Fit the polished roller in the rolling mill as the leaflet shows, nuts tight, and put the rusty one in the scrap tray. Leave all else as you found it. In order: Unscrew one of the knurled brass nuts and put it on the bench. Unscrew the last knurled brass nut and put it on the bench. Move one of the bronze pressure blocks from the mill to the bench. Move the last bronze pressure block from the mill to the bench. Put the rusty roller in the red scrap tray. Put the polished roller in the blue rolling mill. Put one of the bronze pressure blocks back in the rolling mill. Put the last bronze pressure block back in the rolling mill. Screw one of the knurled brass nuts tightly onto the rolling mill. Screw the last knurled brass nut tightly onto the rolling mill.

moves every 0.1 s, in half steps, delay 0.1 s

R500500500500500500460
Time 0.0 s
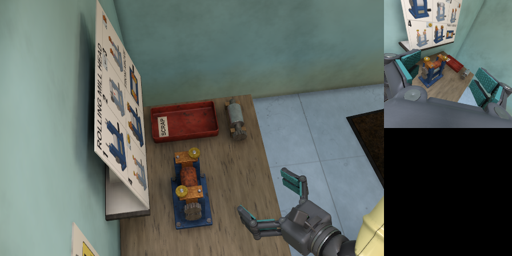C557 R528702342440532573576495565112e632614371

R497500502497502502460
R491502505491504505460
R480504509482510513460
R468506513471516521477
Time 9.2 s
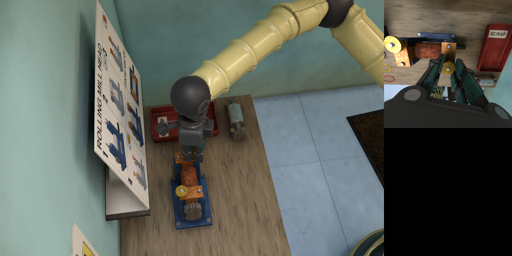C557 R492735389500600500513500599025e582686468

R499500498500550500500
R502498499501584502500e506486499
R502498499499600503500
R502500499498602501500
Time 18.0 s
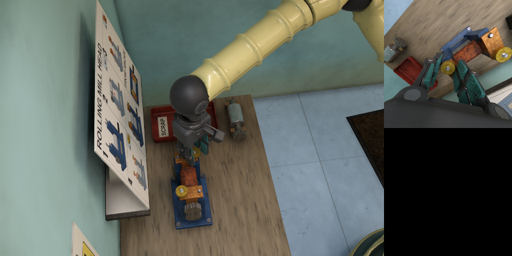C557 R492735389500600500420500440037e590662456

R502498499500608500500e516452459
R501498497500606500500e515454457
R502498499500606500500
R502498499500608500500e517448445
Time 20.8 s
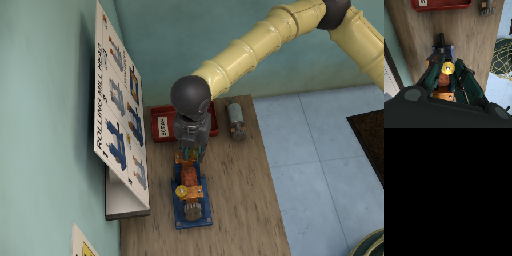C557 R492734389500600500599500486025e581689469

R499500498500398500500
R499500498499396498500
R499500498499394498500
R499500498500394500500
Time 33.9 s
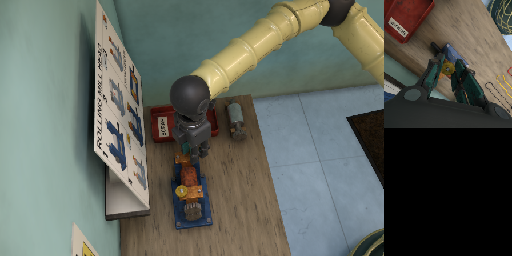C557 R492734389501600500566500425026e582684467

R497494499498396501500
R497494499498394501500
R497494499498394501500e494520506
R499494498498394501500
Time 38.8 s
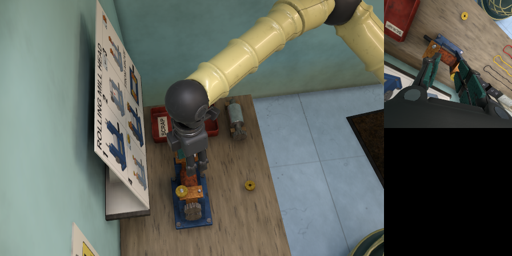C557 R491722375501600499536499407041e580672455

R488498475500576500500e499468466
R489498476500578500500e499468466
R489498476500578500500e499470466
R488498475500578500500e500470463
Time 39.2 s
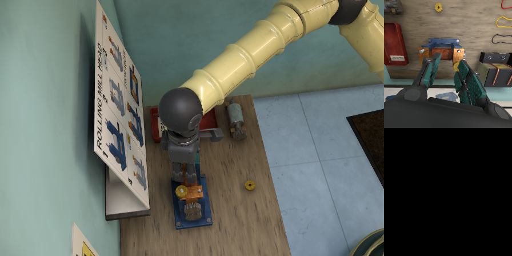C557 R488722369501600499477499403041e580665448

R488498475500576500500e499470462
R489502476500572500500e500472463
R491510480500564500500e499478466
R492526486500548500500e497490479
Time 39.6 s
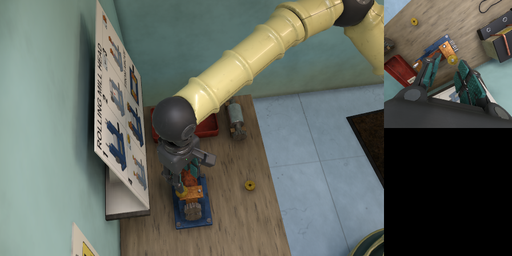C557 R485722364501600499428500431041e579659439

R495540491500530500500e494500490
R498544497e493506499
R501540497501502502500e493510504
R502528499
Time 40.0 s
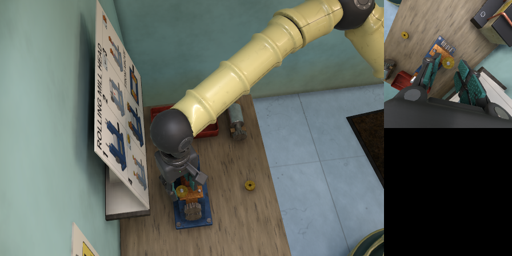C557 R484730362501600499413500451041e578658436

R502518499
hold
hold
hold
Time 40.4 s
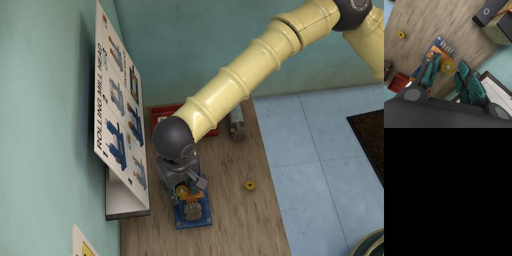C557 R484735362500600499413500451041e577659436

hold
R503500496500500500474
hold
R503500496500498500500
R501498497500488500500
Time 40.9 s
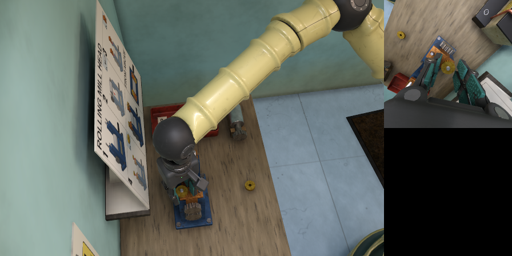C557 R484735362500600499413500451027e577659436

R501498497500456500500
R501498497500422500500e488530523
R502498499498404501500
R503500498498400501500e485538527
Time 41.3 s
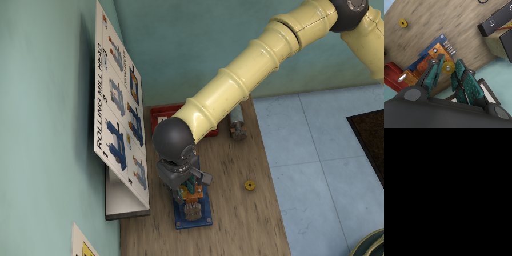C557 R484735362500600500432500427027e576662438

R503500498498398501500
R503500498498398501500e487536521
R503500498498400501500
R502500499499400498500e486532517
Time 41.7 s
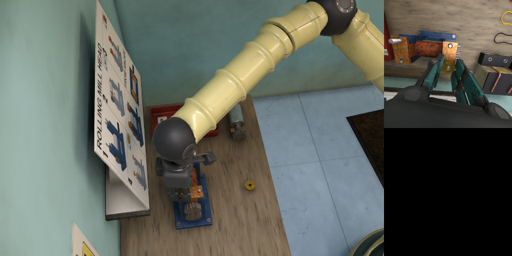C557 R484735361500600500502500400027e573669443

R502500499500398500500
R502500499498398501500e490530515
R502500499498400501500
R502500499500400500500e491528512
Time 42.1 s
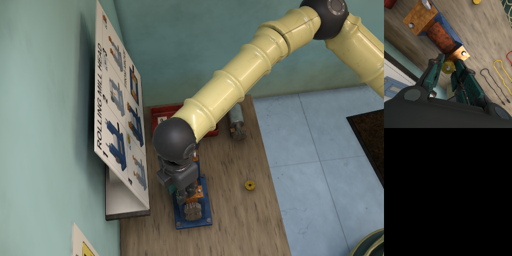C557 R484735361500600499571500430027e571675446

R502500499500400500500
R500498500500400500500
R500500500500400500500e491524509
R500498500498400501500
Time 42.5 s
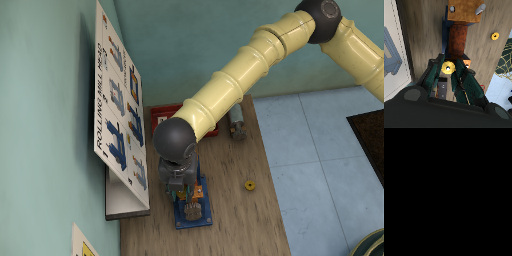C557 R484735361500600499600500499027e569680447

R500498500498400501500
R500498500500400500500e492524507
R500498500501400502500
R500498500498400501500
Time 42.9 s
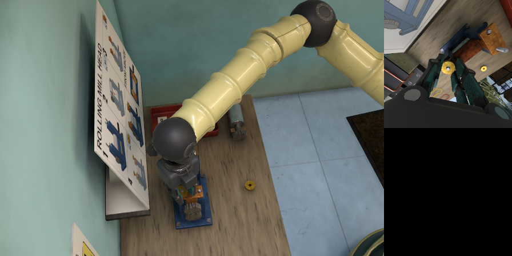C557 R484735361501600499573500568027e567685449

R499498498498400501500
R499498498499400503500e494520506
R499498498499400503500
R499498498498406501500
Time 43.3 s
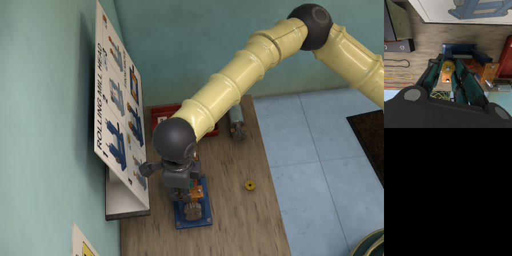C557 R484735361501600500505500600027e565688450

R499498498498442501500
R499498498498480501500
hold
hold
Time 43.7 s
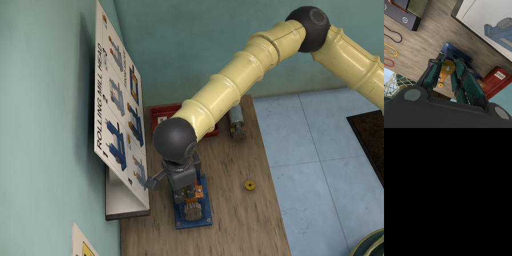C557 R484735362501600500461500592027e565690450

R502500499500500500500
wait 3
R499500498500504500514
R498500497498514501510
R498500497498550501500
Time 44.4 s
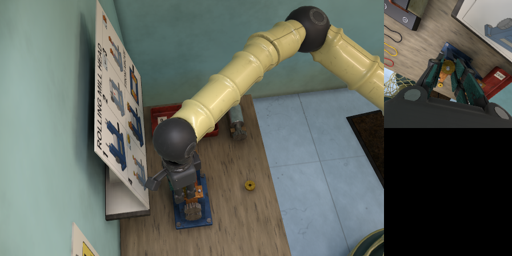C557 R484735362501600500462500592027e565690450

R502498499500584500500e504490500
R502496499500600500500
R502498499500602500500
R502498499500602500500e507484496
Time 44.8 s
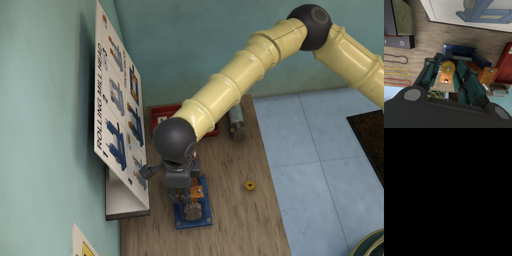C557 R484735361500600499515501599037e566688450

R502498499500602500500
R500498500500602500500
R502498499501604497500e506482494
R502498499501604497500
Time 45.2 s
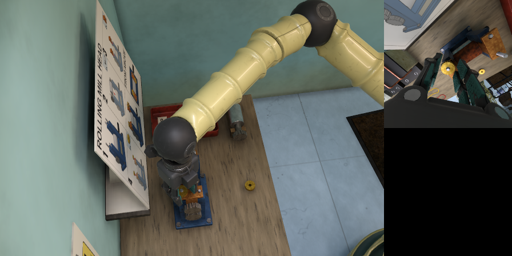C557 R484735362500600499580501560037e568683449

R500500500500602500500
R502500499500602500500e508480493
R502498499502602499500
R499500498502602499500e509478491
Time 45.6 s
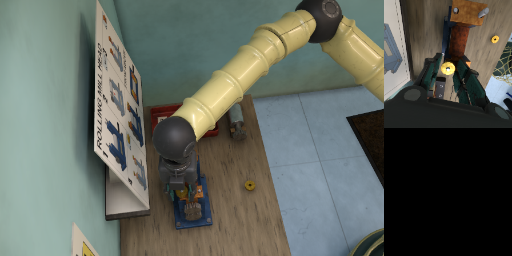C557 R484735361500600499599499485037e569679447

R501496497500602500500
R502498499500604500500e510476490
R502498499500606500500
R500500500502606499500e511472487
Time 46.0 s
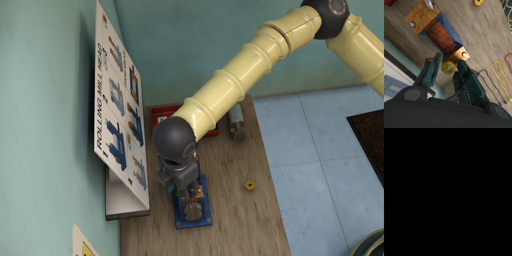C557 R484735361500600499559499419037e571673445

R502498499502606499500
R502498499500608500500e514466483
R502498499500608500500
R501498502499606498500e515466478
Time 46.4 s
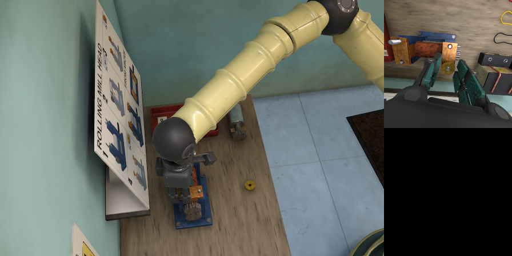C557 R484735361500600499481499402037e574666441

R502498499500608500500e516466475
R502498499502608499500
R502498499500606500500e515458466
R502496499500606500500e518460467
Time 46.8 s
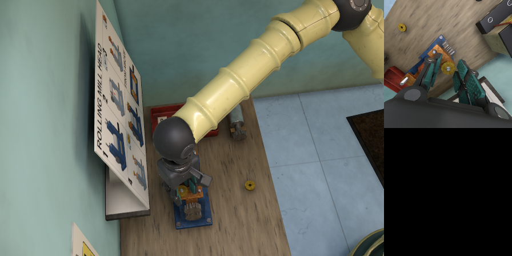C557 R484735362501600499415500447037e578658435

R500498500500608500500e517460461
R499498498500592500479
R502498499500552500500
R503498501500502500500
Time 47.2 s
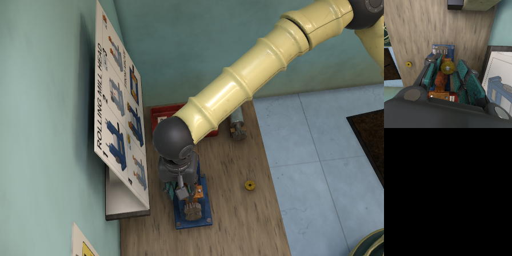C557 R484735361500600499402500521037e582649427

R502500499500446500500e488526527
R502500499500406500500
R502500499500390500500e479546544
R502500499500388500500
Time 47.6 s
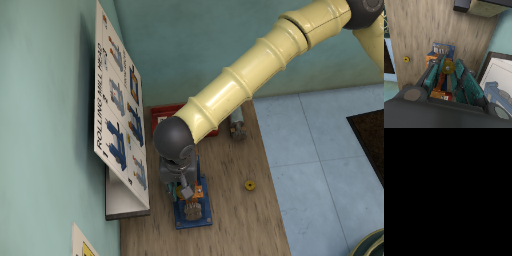C557 R484735361500600499400500491025e580653431

R502500499498390501500e482546538
R502500499498390501500
R502500499498388501500e483542530
R502500499498390501500e482542529
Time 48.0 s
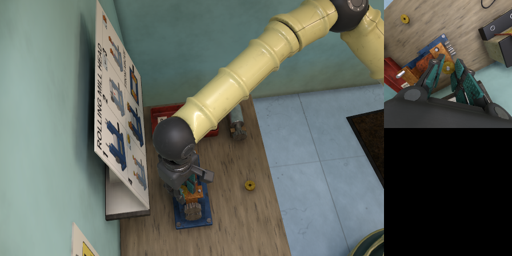C557 R484734361500600499440500420025e576662438

R502500499498394501500
R502500499500394500500e485538522
R502500499500394500500
R502500499498394501500
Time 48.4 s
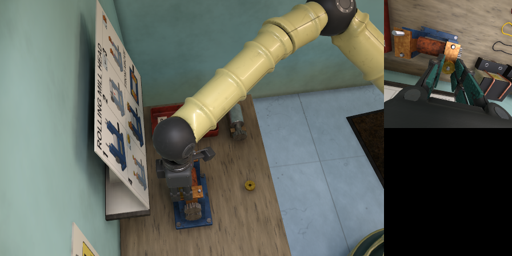C557 R484734361500600500517500402025e573670443

R502500499498396501500e488532516
R502500499500396500500
R502500499500396500500e489530513
R502500499498396501500
